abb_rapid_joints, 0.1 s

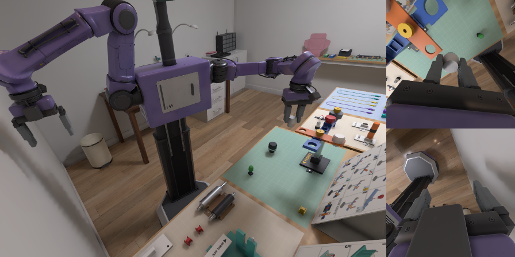R joints 170 -20 -71 128 40 -82 -55, 204 -487 397, 0 0 -100, 0 -100 0, 94. L joints 79 71 115 110 -40 -131 -128, 461 331 288, -1 -1 -100, -57 -82 1, 34. Torso joints 789. Base. Camera 850 -295 682, -77 36 -53, 48 87 -10
T_ROB_R: MoveAbsJ [169.9,-20.0,-71.3,127.8,40.5,-81.6,-54.7], vmax, fine, tool0;
T_ROB_R: g_MoveTo 94.0;
T_ROB_L: MoveAbsJ [78.7,70.9,114.6,109.9,-40.1,-131.4,-128.5], vmax, fine, tool0;
T_ROB_L: g_MoveTo 34.1;
Set_torso [788.7];
Set_base [0.0,0.0,0.0];

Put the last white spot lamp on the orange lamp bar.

T_ROB_R: MoveAbsJ [169.9,-19.9,-71.3,127.9,40.4,-81.4,-54.8], vmax, fine, tool0;
T_ROB_L: MoveAbsJ [76.6,70.3,117.1,101.5,-42.3,-132.9,-136.6], vmax, fine, tool0;
T_ROB_L: g_MoveTo 1.4;
